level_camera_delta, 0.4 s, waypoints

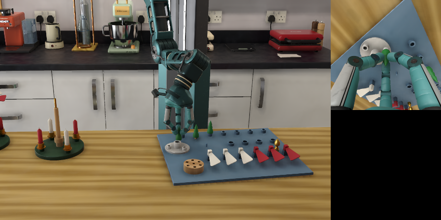R 48 534 1234, 1 100 0, 86 -1 52, 8, tips 0 -12 152, 10 6 152, -11 6 152. Base. Camera 600, 0 35 94, 100 -1 0

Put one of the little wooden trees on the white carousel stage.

R500514502500500500492t500503499i496498498m503498498
